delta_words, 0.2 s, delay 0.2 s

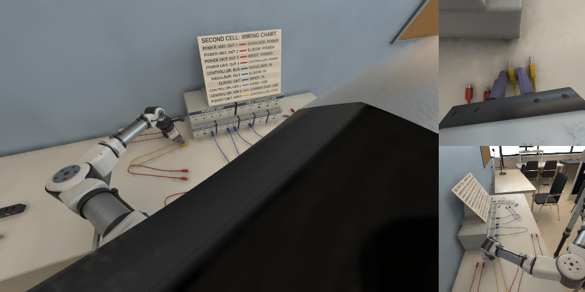R -216 618 547, 29 94 18, 53 0 -85, 25. Base. Head -37 51. Camera 632, 0 78 63, 100 0 0

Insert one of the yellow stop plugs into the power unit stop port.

R up 2 close 25 B500500500
